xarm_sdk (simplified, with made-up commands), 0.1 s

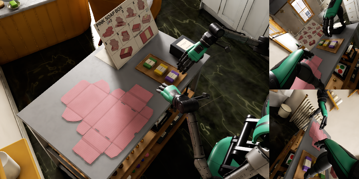R 526 -114 894, 22 3 -97, 25 96 9, 96, tips 15 -12 123, 21 106 124, 4 106 125, -13 107 122, -28 104 102. L 524 122 892, 21 -15 -97, -79 56 -26, 96, tips 15 12 123, 21 -106 124, 4 -106 125, -13 -107 122, -28 -104 102. Base. Camera 298 790 1904, 31 -50 -81, -85 -52 -1
right.set_servo_cartesian([526.2, -113.7, 893.8, 174.8, 11.9, 164.3])
right.set_gripper_position(850)
right.move_thumb(15.0, -12.1, 123.1)
right.move_index(21.1, 105.7, 124.2)
right.move_middle(4.0, 106.4, 125.3)
right.move_ring(-12.5, 106.7, 121.6)
right.move_little(-28.1, 104.4, 102.2)
left.set_servo_cartesian([524.0, 121.7, 892.4, -165.1, 0.1, -125.4])
left.set_gripper_position(850)
left.move_thumb(15.0, 12.0, 123.1)
left.move_index(21.1, -105.7, 124.2)
left.move_middle(4.0, -106.2, 125.3)
left.move_ring(-12.6, -106.9, 121.5)
left.move_little(-28.2, -104.4, 102.2)
base.move(0.0, 0.0, 0.0)

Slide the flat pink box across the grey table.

right.set_servo_cartesian([526.5, -113.6, 893.4, 174.8, 11.9, 164.3])
right.move_thumb(14.9, -12.0, 123.1)
right.move_index(21.1, 105.6, 124.3)
right.move_middle(3.9, 106.3, 125.3)
right.move_ring(-12.6, 106.7, 121.6)
left.set_servo_cartesian([524.3, 121.9, 892.0, -165.1, 0.0, -125.4])
base.move(11.9, 62.1, -1.0)
